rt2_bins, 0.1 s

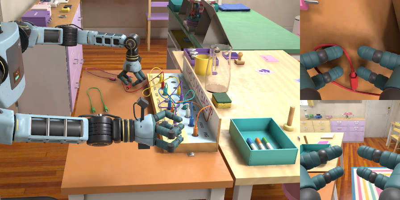R 642 -458 226, 100 0 0, 0 -100 1, 19, tips 19 -18 109, 19 18 109, -19 18 109, -19 -18 109. L 547 386 -5, -1 1 -100, 87 -50 -1, 18, tips 19 17 109, 19 -17 108, -19 -18 109, -19 18 109. Base. Camera 462 -1283 696, 9 90 -42, 100 -9 2

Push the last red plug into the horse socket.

0 128 128 128 128 128 128 212 128 128 128 128 128 128 128 128 128 128 128 128 128 128 128 128 128 132 209 128 128 128 128 128 128 128 128 128 128 128 128 128 128 128
